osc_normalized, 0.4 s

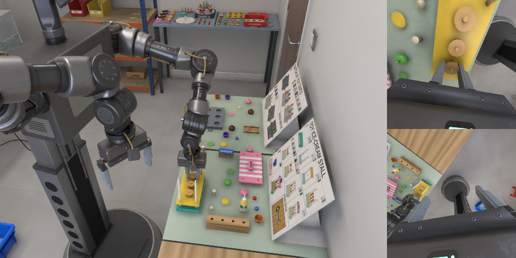R 415 -260 436, 0 0 -100, -47 -88 0, 110. L 455 104 66, 1 0 -100, -98 -18 -1, 30. Base. Camera 768 -727 1019, -27 74 -62, 94 33 -2

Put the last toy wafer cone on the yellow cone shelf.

[0.000, 0.000, 0.000, 0.000, 0.000, 0.000, -1.00, 0.000, 0.000, 0.000, 0.000, 0.000, 0.000, 0.23, 0.000, 0.000, 0.000]
